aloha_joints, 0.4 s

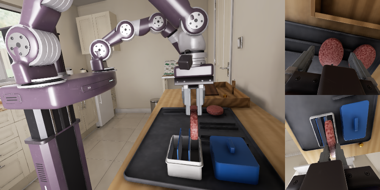R joints -9 30 30 78 -4 42 -76, 495 -129 181, -1 -5 -100, 100 -4 0, 19. L joints 18 59 10 77 0 34 70, 515 338 72, 0 0 -100, 100 -3 0, 94. Torso joints 834. Base. Camera 477 -554 330, -28 94 -22, 96 26 -10
[0.319, 1.032, 0.180, 1.340, 0.001, 0.590, 1.218, 1.00, -0.158, 0.520, 0.528, 1.367, -0.065, 0.739, -1.327, 0.20, 0.834, 0.000, 0.000, 0.000]

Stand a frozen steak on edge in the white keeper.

[0.319, 1.082, 0.187, 1.305, 0.002, 0.567, 1.217, 1.00, -0.158, 0.576, 0.554, 1.348, -0.068, 0.671, -1.318, 0.00, 0.834, 0.000, 0.000, 0.000]
